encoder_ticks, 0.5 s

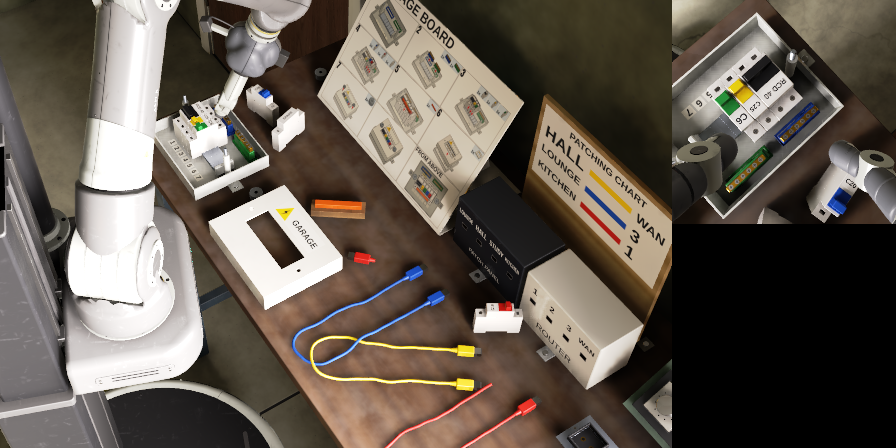R joints -69 32 -20 103 20 70 -58, 284 485 125, -36 17 -92, 41 91 1, 70, tips 0 -48 176, 30 125 157, 0 46 178, -30 124 157. Torso joints 717. Camera 188 -936 1521, 13 60 -79, 98 -20 0
1263,2407,1824,3215,2273,2849,1392,70,0,-48,176,30,125,157,0,46,178,-30,124,157,717

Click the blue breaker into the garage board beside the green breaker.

1311,2546,1897,2941,1992,3072,1050,71,0,-48,176,30,125,156,0,46,178,-30,125,158,716
